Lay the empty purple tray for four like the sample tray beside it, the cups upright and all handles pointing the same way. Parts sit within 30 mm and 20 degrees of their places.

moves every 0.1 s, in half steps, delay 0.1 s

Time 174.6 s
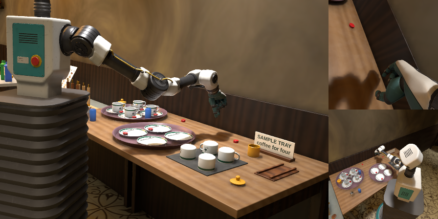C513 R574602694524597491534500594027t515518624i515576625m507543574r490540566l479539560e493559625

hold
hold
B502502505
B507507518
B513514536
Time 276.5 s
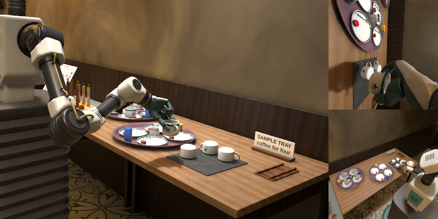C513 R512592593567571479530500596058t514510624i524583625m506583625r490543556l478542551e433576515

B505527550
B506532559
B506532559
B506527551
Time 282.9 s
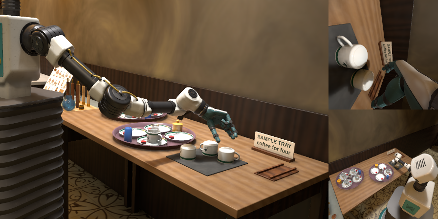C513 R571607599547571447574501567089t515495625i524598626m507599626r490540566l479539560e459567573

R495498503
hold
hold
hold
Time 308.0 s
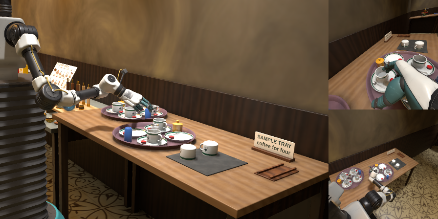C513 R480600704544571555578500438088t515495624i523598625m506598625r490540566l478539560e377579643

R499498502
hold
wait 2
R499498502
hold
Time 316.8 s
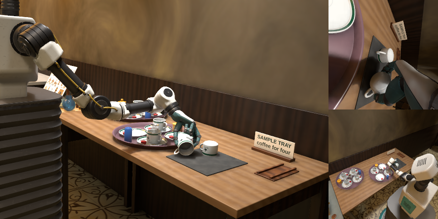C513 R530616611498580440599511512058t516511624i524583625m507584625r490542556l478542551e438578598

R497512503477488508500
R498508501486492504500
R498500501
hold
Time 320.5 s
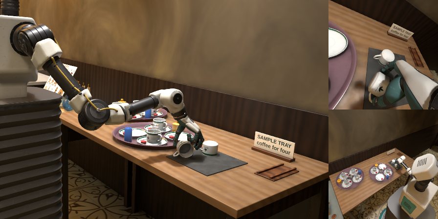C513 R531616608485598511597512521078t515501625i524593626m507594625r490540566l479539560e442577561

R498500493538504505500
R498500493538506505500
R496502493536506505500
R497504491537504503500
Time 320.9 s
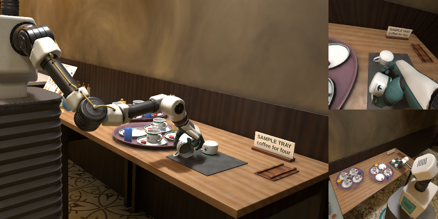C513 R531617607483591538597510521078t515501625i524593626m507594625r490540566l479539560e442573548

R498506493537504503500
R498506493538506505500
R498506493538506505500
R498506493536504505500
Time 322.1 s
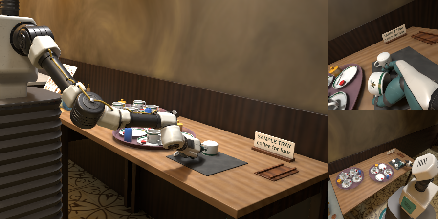C513 R531619606482554582598505518076t515501625i524592626m507593625r490540566l479539560e442567538

Rt500506500i500495500m500498500
Rt500504500i499500500m500499500l500500499
Rt500512499i499496500m500495499r500500497l500500497
Rt501519498i499492499m500491498
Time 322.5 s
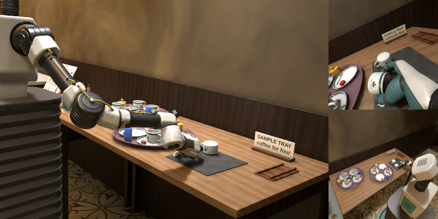C513 R531619606482554582598506518061t515509625i524584626m506585626r490540566l479539560e442567538

Ri499491499r500500497l501500497
Rt501520497i499488499m500488498r500500497l501500498
Rr500500497l501500498
Rr500500497l500500498
Rr500500497l500500498
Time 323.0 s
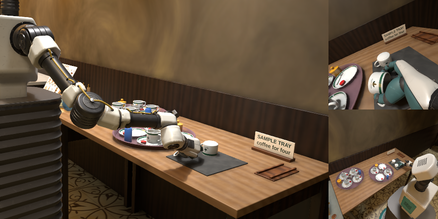C513 R531619606482554582598506518058t516510624i524583625m506583625r490540561l479540555e442567538

hold
Rt500521497r500501498l500501498
hold
hold
R497496503r499501499l500501499
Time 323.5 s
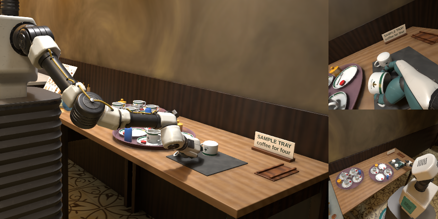C513 R531619606482554582598506518058t515510624i524583625m506583625r490541557l479541552e442567538

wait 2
Rr500501499
hold
R498488501
R498472501499498498500
R500456500494494492500
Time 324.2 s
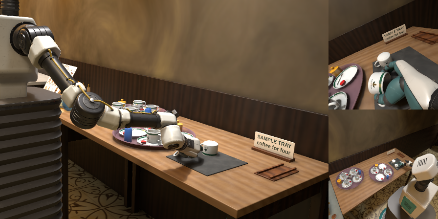C513 R531618606482554582598505518058t514510624i524583625m506583625r490542556l478541551e442567537

R499446502488486484500
R497442503484480478500t503521498r500501499
R497440503483478474500
R497442503481478473500
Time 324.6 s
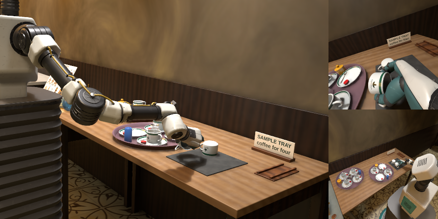C513 R531610606481562576596497526058t514510624i524583625m506583625r490542556l478541551e443562533

R497444503481478473500
R498446508483478474500
R496450513483476474500
R495458524481478473500
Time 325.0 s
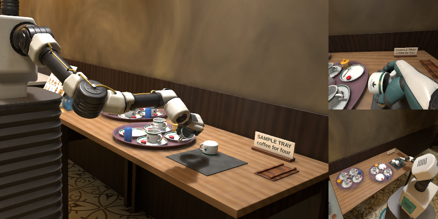C513 R531599606483575564589484543058t515510624i524583625m506583625r490543556l478541551e446555530

R495464532481478473500
R494474540481478473500
R494482548483478474500
R491488556483478474500
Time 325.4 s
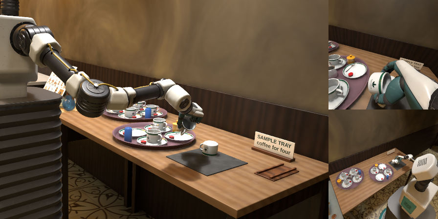C513 R531593611490586550576475560058t515510624i524583625m506583625r490543556l478541551e447557533

R492492560481478473500
R491494564481478473500
R491494564481478473500
R492494562481478473500
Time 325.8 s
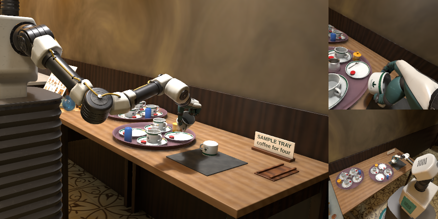C513 R530592623500593537560471575058t516510624i524583625m506583625r490543556l478541551e448566546

R492494560481476473500
R490496560480476475500t500522497i500490499
R490496560481478473500
R490496560483478474500
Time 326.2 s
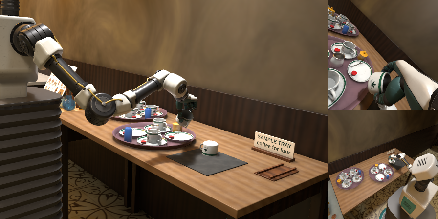C513 R529592636513596524540473587058t516510624i524583625m506583625r490543556l478541551e448572564

R490496562483478474500
R490496560481478473500
R490496562481478473500
R490494560481478473500
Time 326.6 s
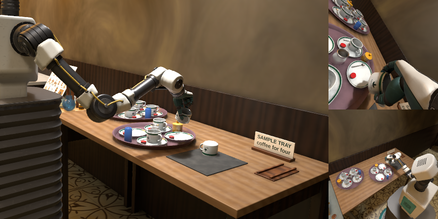C513 R528592648528595514521479596058t515510624i524582625m506583625r490543556l478541551e446575580

R488496559481478473500
R489500557483478474500
R491506551484480476500
R493518544487484481500
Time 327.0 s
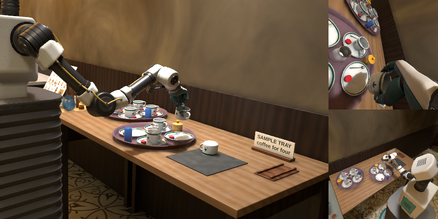C513 R527593662546589507500492600058t515510624i524582625m506583625r490543556l478541551e442574599

R492532533490488484500
R494548521493492489500
R495564509495496494500t502522497
R497570503499498498500
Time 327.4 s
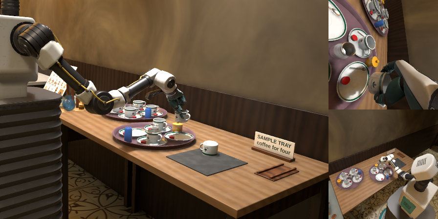C513 R527600668553584505491499600058t515510624i524582625m506583625r490543556l478541551e439575603

R498568499
R496556501
R496538501
R496518501
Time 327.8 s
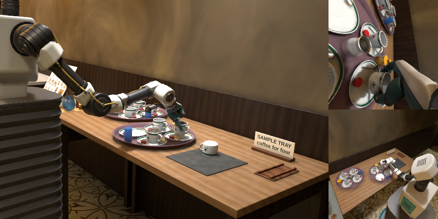C513 R527616669554584505491500600058t516510624i524583625m506583625r490543556l478541551e437577603

hold
R498496499
hold
hold
hold
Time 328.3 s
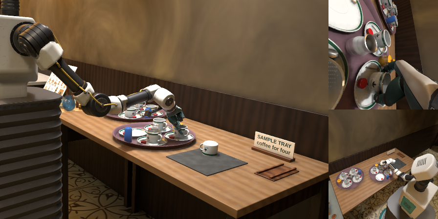C513 R527617669554584505491500600058t516510624i524583625m506583625r490543556l478541551e437577603

Rt501516499i499492500m499492499
Rt500506500i500497500m500497500
Rt500499500i500501500m500501500
Rt500497500i500503500m500503500
Rt500495500i500505500m500505500
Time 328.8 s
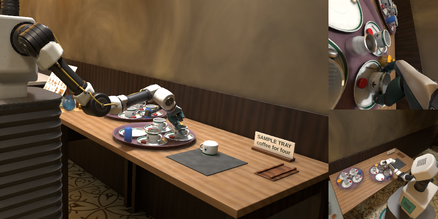C513 R527617669554584505491500600061t516508624i525584625m506584626r490543556l478541551e437577603

Rt499490500i500510500m500510500r500498504l500499502
Rt499493500i499508500m500508500r500499504l500498505
Rr500498507l500499504
R496494501m500501500
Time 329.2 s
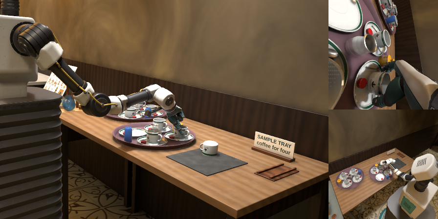C513 R527617669554584505491500600079t515500625i524593626m506593626r490541559l478540555e437577603

R496474499t500501500r500500504l500500502
R496450499t500496500i500505500m500505500r500500502
R499424496502502501500r500500502
R502416492503506503500i500503500l501500502
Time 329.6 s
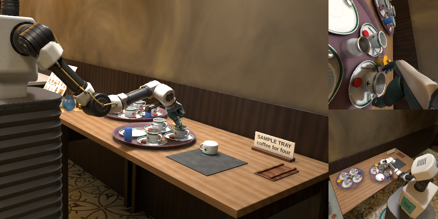C513 R527611668554584505491500600084t515498625i524597626m506596626r490541564l478540557e437577603

R509436484509512511500r500500502
R514470473516520517500r500500501
R519488466517526520500l500499501
R521494465519526520500
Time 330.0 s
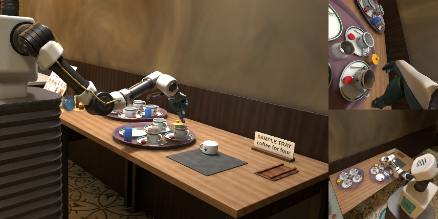C513 R529600664547588506502491600088t515495624i524598625m506598626r490540566l479540559e440575600

R521494465521526519500
R519496464519526518500
R519496464519528520500
R520496462521528521500
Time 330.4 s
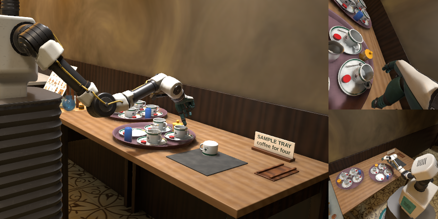C513 R534600656534593512526478594088t515495624i524598625m506598626r490540566l478539559e444575591

R520496462521528521500
R520496462519526520500
R522494463519526520500
R522494463519526518500
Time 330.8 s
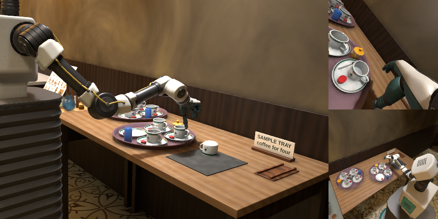C513 R538600649524595519545472584088t515495624i524598626m506598626r490540566l478539559e446574585

R519496464519528520500
R517498463521528521500
R520496462521528521500
R520496462519526520500
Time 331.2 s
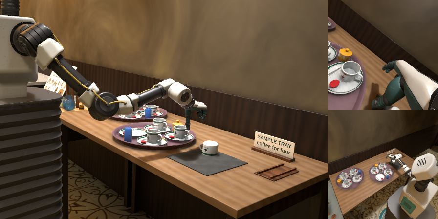C513 R543600642514594530566469569088t515495624i524598626m506598626r490540566l478539559e448573578

R519496464519526518500
R517496463519526518500
R518498462519528520500
R520496462519528520500
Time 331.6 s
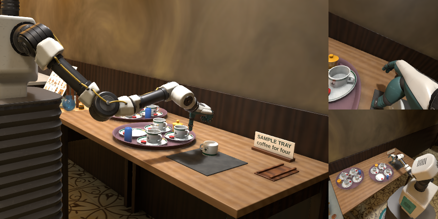C513 R547600634507591541582471550088t515495624i524598626m506598626r490540566l478539559e450571573

R520496462521528521500
R518496462519526520500
R518498462519526520500
R517498463519526518500
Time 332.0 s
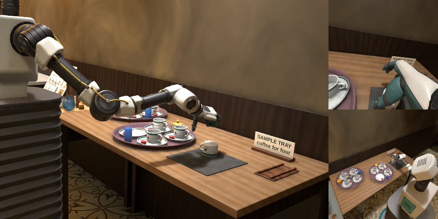C513 R552600627503585553594479529088t515495624i524598626m506598626r490540566l478539559e451570568

R517498463519528520500
R517496463519528520500
R517498463519526520500
R515504465519524518500
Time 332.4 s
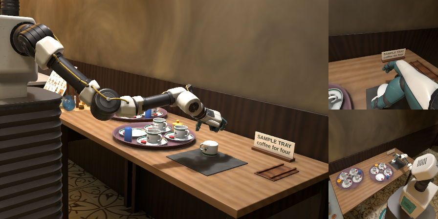C513 R556600619502577564599491507088t515495624i524598626m506598626r490540566l478539559e452568564

R510524474513518512500
R502544486506512508500
R497534497503506503500
R498510501
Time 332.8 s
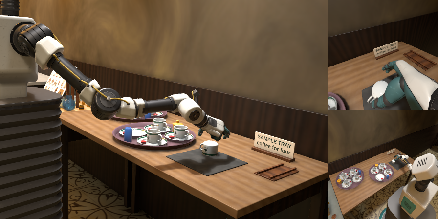C513 R558607615503571570600501495088t515495624i524598626m506598626r490540566l478539559e453567564

hold
hold
R496494499
hold
R496494499
R496494499
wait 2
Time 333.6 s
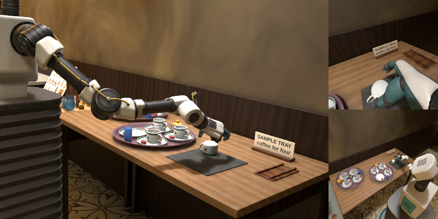C513 R559607614504571570600500494088t515495624i524598626m506598626r490540566l478539559e452567565

R491522508
R487548515
R489550515
R496532507t500506500i500494500m500495500
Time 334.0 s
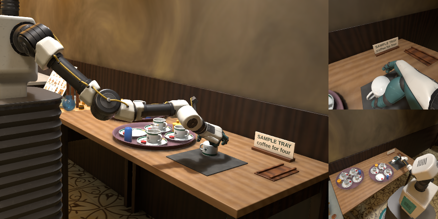C513 R557614616504571571600500494088t515495624i524598626m506598626r490540566l478539559e452568567

R496520501t500512500i500488500m500489500
R494514498t500511500i500489500m500488500
R496504499t500510500i500489500m500488500
Rt500500499i500500499m500499500
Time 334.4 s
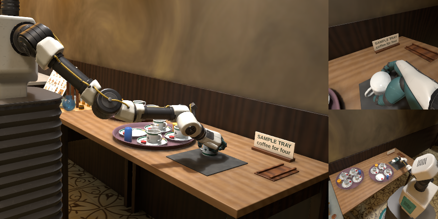C513 R557619617504571571600500494066t515507625i524587626m506587626r490540566l478539559e452568570

Rt500504500i500499500m500499499r500500499l500500499
Rt501511500i500497500m500497499r500500497l501501498
Rt501522498i499488500m500489498l501501497
Rr500500497
R496492501498498499500t501520497i499488499m500488498r500500497l500500498
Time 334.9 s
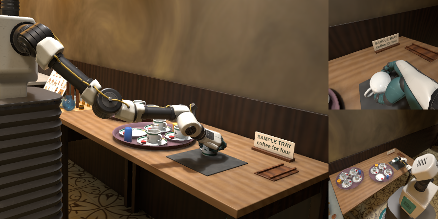C513 R557619617504571570600500494058t515511625i524584625m506585625r490540563l479540557e453568571

R496482501485494500500r500500497l500500498
R495472503471490498500r500500497l500500498
R489470501464488495500r500500497l500501498
R480476498462488495500
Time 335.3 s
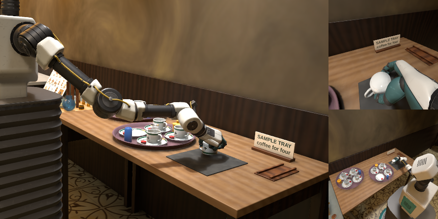C513 R557617617502578563600499498058t515511624i524583625m507584625r490540560l479540555e453568571

R473482494461488497500r500501497l500501498
R471484491463486497500
R471486491463486497500
R473488492463486497500r499501499l500501499
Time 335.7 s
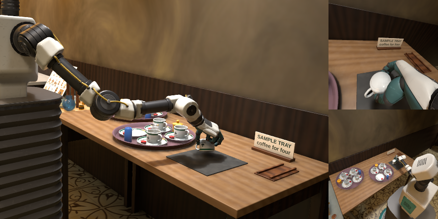C513 R553615615499592539600497508058t515511624i524583625m507584625r490541557l478541552e451571571

R473488494462488495500
R471488493464488495500
R471492491463486497500r500501499
R471494491463486497500
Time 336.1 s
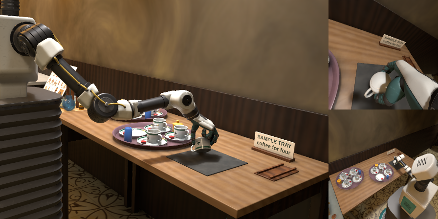C513 R547613612500599513598498518058t515511624i524583625m507584625r490542556l478542551e448573573

R471496493461488497500
R471498491461488497500
R471498493463488497500
R471500493463486497500
